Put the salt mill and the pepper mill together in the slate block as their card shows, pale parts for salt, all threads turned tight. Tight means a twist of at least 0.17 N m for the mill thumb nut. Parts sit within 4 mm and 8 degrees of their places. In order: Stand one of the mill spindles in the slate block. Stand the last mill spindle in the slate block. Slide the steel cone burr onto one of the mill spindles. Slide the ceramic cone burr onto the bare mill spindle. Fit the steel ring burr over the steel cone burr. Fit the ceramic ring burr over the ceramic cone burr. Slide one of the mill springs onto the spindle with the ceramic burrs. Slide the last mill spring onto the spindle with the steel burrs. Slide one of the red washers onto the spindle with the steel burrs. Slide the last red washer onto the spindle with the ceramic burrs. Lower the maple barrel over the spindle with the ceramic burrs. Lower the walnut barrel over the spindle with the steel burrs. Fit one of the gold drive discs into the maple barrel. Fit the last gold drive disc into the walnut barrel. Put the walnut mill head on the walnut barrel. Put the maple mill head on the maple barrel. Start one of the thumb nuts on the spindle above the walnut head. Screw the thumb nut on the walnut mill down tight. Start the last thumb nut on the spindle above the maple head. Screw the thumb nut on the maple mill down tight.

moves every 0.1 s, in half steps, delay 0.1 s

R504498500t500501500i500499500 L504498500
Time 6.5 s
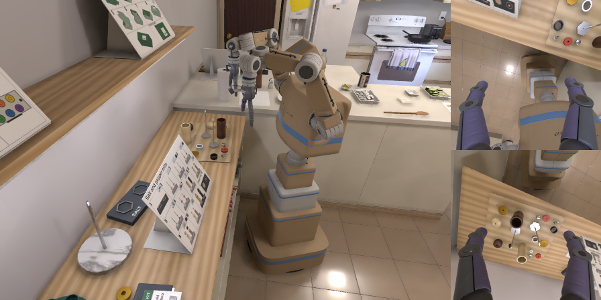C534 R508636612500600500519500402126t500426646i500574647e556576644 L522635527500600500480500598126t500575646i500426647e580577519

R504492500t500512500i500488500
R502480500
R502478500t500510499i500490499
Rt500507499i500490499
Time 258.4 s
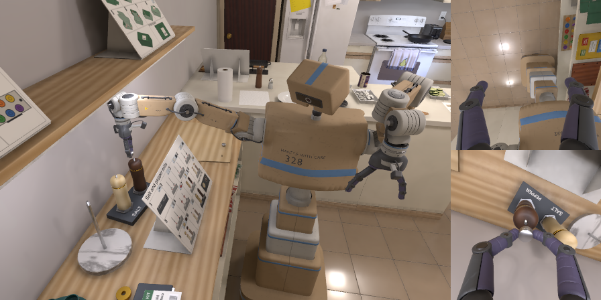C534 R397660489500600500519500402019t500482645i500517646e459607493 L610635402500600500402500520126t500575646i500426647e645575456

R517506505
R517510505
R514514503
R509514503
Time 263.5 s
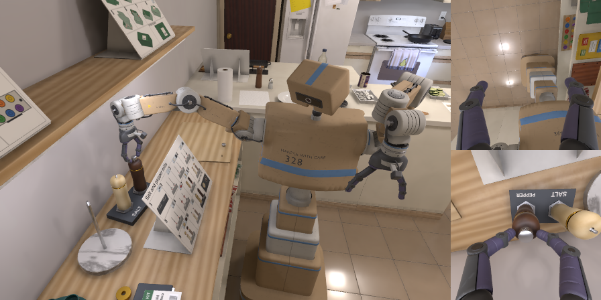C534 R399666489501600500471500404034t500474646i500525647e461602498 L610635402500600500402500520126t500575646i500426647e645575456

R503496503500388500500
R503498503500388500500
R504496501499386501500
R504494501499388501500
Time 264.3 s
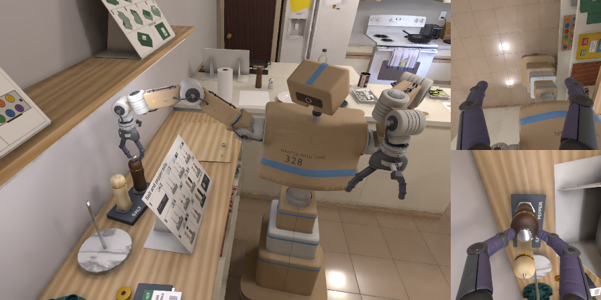C534 R399666489500600500597500475034t500474646i500525647e465596501 L610635402500600500402500520126t500575646i500426647e645575456

R503496503500384500500
R503496503499384501500
R504496501499386501500
R504496501499388501500
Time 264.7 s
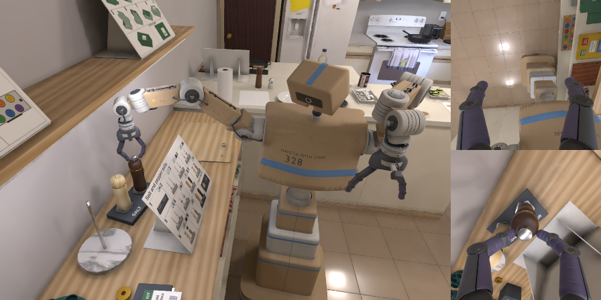C534 R399666489500600500585499553034t500474646i500525647e466595501 L610635402500600500402500520126t500575646i500426647e645575456

R501494501500392500500
R501496501500406500500
R503498503499426499500
R504498501499458499500
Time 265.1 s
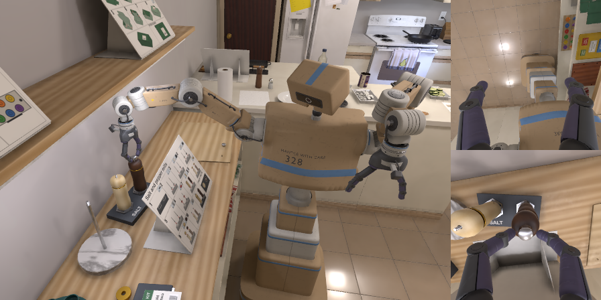C534 R399666489500600501526499597034t500474646i500525647e465597501 L610635402500600500402500520126t500575646i500426647e645575456

R503496503
R504496501499498501500
hold
hold
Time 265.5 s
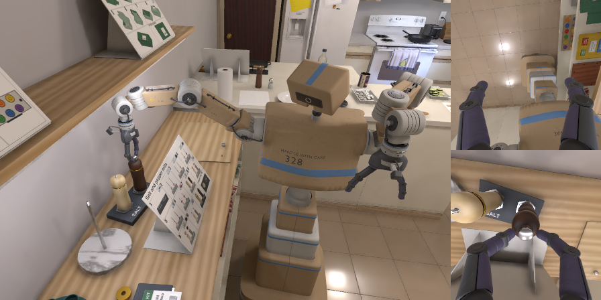C534 R399666489500600500507500600034t500474646i500525647e464597501 L610635402500600500402500520126t500575646i500426647e645575456

R500496503
R499496504500500500500
hold
hold
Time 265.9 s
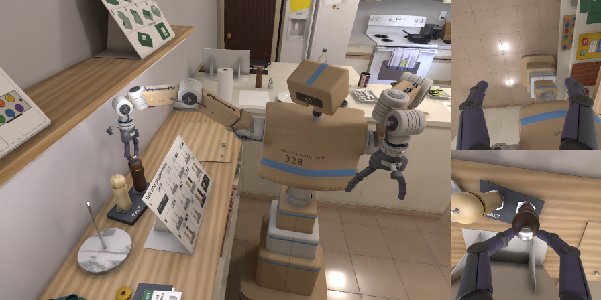C534 R399666490500600500507500600034t500474646i500525647e464597502 L610635402500600500402500520126t500575646i500426647e645575456

hold
Rt500504500i500495500
R504498501
Ri500495500
Rt500504500i500495500
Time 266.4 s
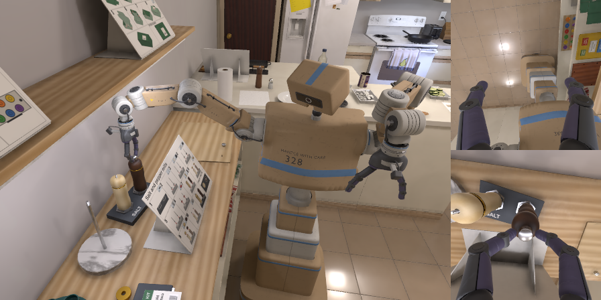C534 R399666490500600500507500600028t500477646i500522647e464598502 L610635402500600500402500520126t500575646i500426647e645575456

Ri500495500
Rt500504500i500495500
Rt500501500i500497499
Rt500505498i500491496
Rt500509497i500485494
Rt500510496i500484494
R503496500500508500500t500511496
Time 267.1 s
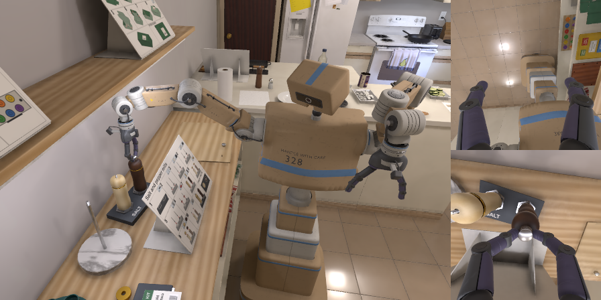C534 R399666490500600500507500600020t500480646i500517646e464598502 L610635402500600500402500520126t500575646i500426647e645575456

R504496501500524500500
R503496503500542500500
R503496503500562500500i500484494
R503496503500582500500
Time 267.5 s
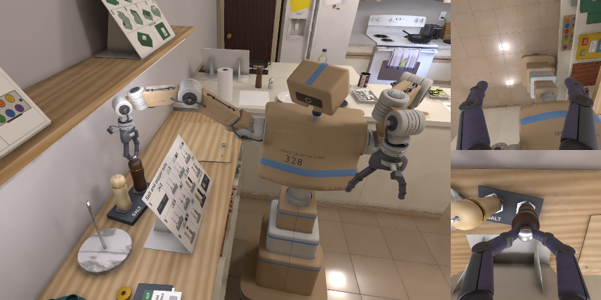C534 R399666490500600500522500597019t500481645i500517646e464597502 L610635402500600500402500520126t500575646i500426647e645575456

R504496501500598500500
R504496501501606501500
R503496500501610501500
R501496501501610501500
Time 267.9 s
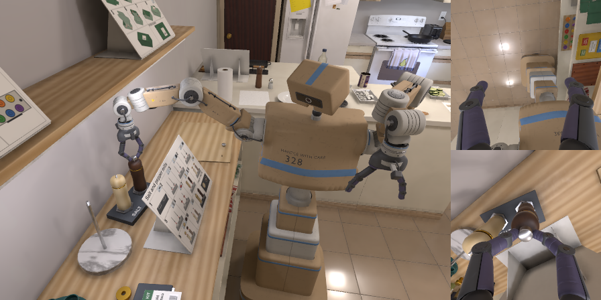C534 R399666490500600500577500564019t500481645i500517646e465596501 L610635402500600500402500520126t500575646i500426647e645575456

R503496503500610500500
R503496503500612500500
R504496501500610500500
R504496501500610500500
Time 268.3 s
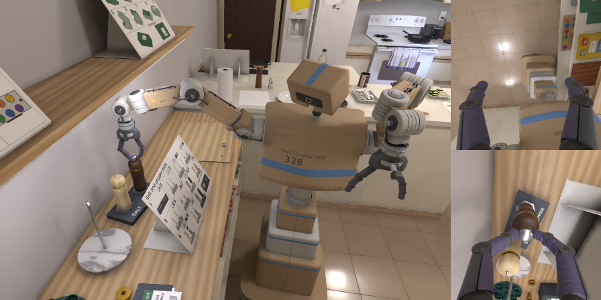C534 R399666489500600500600500491019t500481645i500517646e465596501 L610635402500600500402500520126t500575646i500426647e645575456

R503496503500610500500
R503496503501612499500
R503496503501612499500
R504496501501612501500
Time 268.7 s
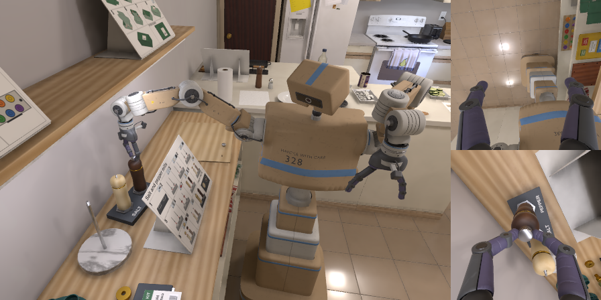C534 R399666489500600499565499424019t500481645i500517646e464598501 L610635402500600500402500520126t500575646i500426647e645575456

R504496501501608501500
R504496501500610500500
R503496503500608500500
R504496504500610500500
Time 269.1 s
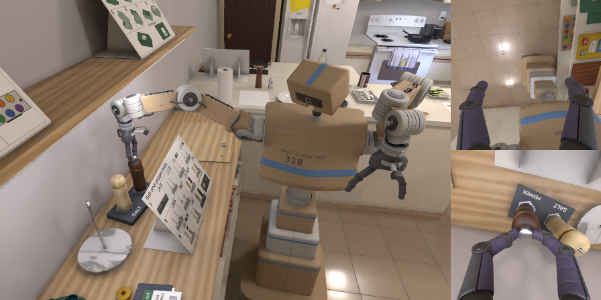C534 R398666489500600500492500400019t500481645i500517646e462601498 L610635402500600500402500520126t500575646i500426647e645575456

R506496503500610500500
R504496501499610499500
R504498501499610499500
R504498504500612500500
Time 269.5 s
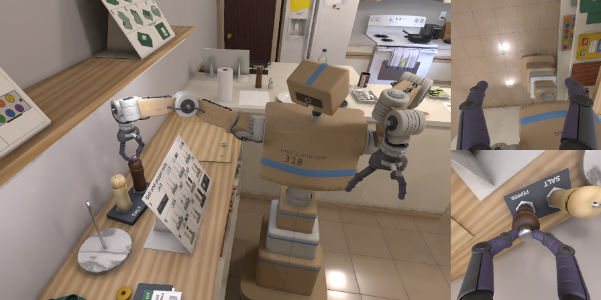C534 R398666489500600500424500435019t500481645i500517646e459607495 L610635402500600500402500520126t500575646i500426647e645575456

R506496503501612499500
R506496503501610499500
R504498501500608500500
R504498504500600500500
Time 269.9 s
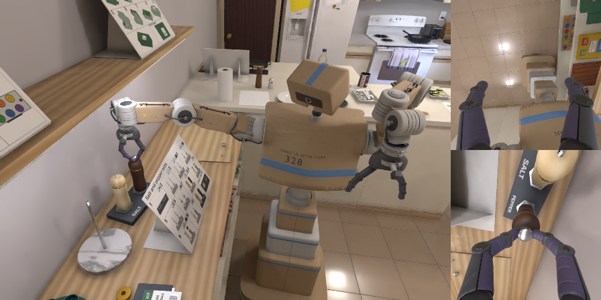C534 R398666489500600500400500508019t500481645i500517646e457613491 L610635402500600500402500520126t500575646i500426647e645575456

R506496503500580500500
R506496503500552500500e499504499
R504496501499524501500
hold
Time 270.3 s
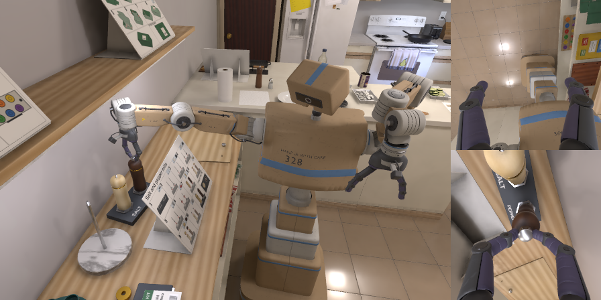C534 R398666489500600500421500561019t500481645i500517646e456616489 L610635402500600500402500520126t500575646i500426647e645575456

R506496503500500500500
hold
hold
Rt500505499i500492498
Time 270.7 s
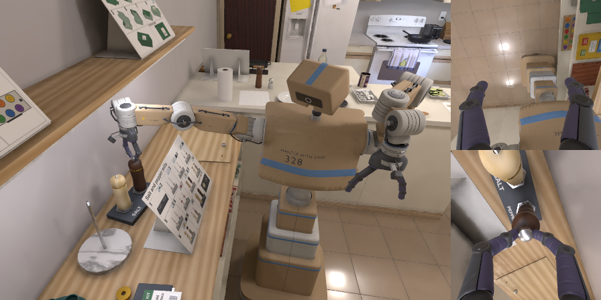C534 R398666489500600500422500563019t500481645i500517646e456616490 L610635402500600500402500520126t500575646i500426647e645575456

Rt500499500i500499500
Rt500498500i500502500
R504498501500496500500t500496500i500504500
R504498501500474500500t500494500i500507500
R503496503500446500500t500496500i500507500
R503496503500416500500i500504500
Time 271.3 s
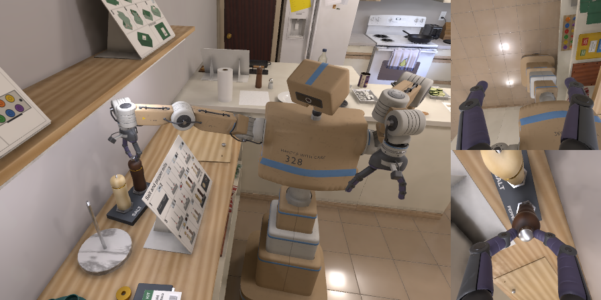C534 R398666489500600500419500558028t500477646i500521647e456615490 L610635402500600500402500520126t500575646i500426647e645575456

R506496503499396501500t500499500
R506496503499386501500
R504496501500384500500
R504496501500384500500
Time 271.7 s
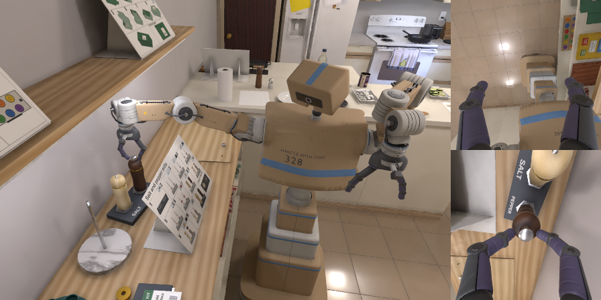C534 R399666490500600500400500495034t500474646i500525647e458610493 L610635402500600500402500520126t500575646i500426647e645575456

R504496501500388500500
R503496503499386501500
R503496503499386501500
R504496501500386500500
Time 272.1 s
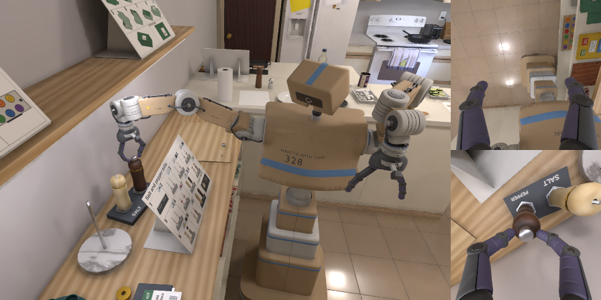C534 R398666489500600500435500424034t500474646i500525647e460604497 L610635402500600500402500520126t500575646i500426647e645575456

R506496503501388501500
R503496503499386501500
R503496503499388501500
R503496503500386500500
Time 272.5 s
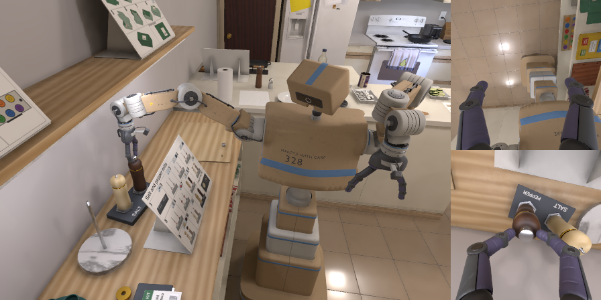C534 R399666489500600500510500400034t500474646i500525647e463599500 L610635402500600500402500520126t500575646i500426647e645575456

R504496501500388500500
R504496501500388500500
R503496503499386501500
R503496503499386501500
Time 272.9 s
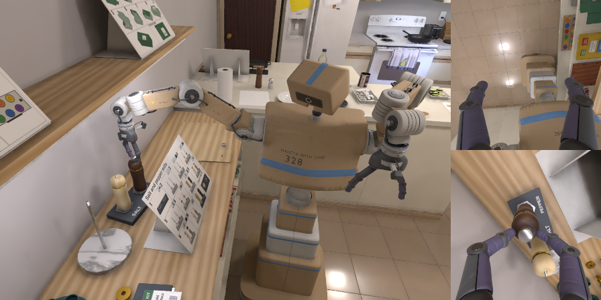C534 R399666489501600501578500438034t500474646i500525647e465597501 L610635402500600500402500520126t500575646i500426647e645575456

R503496503499386501500
R503496503500388500500
R503496503500386500500
R504498501499386499500
